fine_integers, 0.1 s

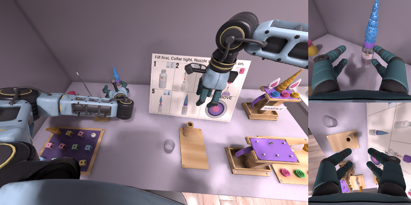R 447 -68 223, 0 0 -100, 100 6 0, 36, tips 18 -26 131, 19 26 131, -19 25 131, -19 -26 131. L 507 358 95, 69 65 -32, 69 -73 -1, 61, tips 19 39 131, 19 -39 131, -19 -39 131, -19 39 131. Base. Head 17 52. Camera 126 23 558, 59 18 -79, 29 -96 0
44736,-6750,22285,21581,22808,-50,3555,1820,-2552,13115,1857,2623,13127,-1857,2540,13064,-1857,-2562,13084,50700,35796,9511,-20925,-8273,-14976,6109,1875,3866,13114,1857,-3862,13129,-1857,-3922,13115,-1857,3892,13084,0,0,0,2953,9051

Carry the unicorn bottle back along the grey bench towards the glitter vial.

44733,-6756,22292,21582,22808,-41,3527,1820,-2623,13072,1857,2623,13124,-1857,2472,13061,-1857,-2583,13085,50215,34414,10088,-21693,-8204,-15211,6110,1874,3861,13118,1857,-3853,13136,-1857,-3914,13122,-1857,3849,13157,-5,-13,-1,2944,9043
